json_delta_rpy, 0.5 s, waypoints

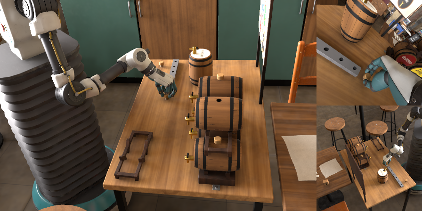R 376 -400 29, 0 -1 -100, 66 -75 0, 17, tips 15 29 124, 24 62 125, 6 62 125, -10 40 62, -21 40 56. Base. Camera -380 -1396 918, 46 65 -60, 77 -63 -10

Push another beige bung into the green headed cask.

{"arm": {"position": {"x": 1.2, "y": -0.1, "z": 19.4}, "rotation": {"roll": 0.6, "pitch": -0.2, "yaw": 0.0}, "grip": 0.02, "thumb": {"thumb_x": 1.1, "thumb_y": 13.3, "thumb_z": -3.2}, "index": {"index_x": -1.0, "index_y": -7.0, "index_z": -2.0}, "middle": {"middle_x": 0.0, "middle_y": -4.6, "middle_z": -1.6}, "ring": {"ring_x": 0.1, "ring_y": 0.4, "ring_z": -4.1}, "little": {"little_x": -0.1, "little_y": 0.3, "little_z": -3.3}}, "base": {"forward": -0.2, "left": -0.2, "turn_left": 0.0}}
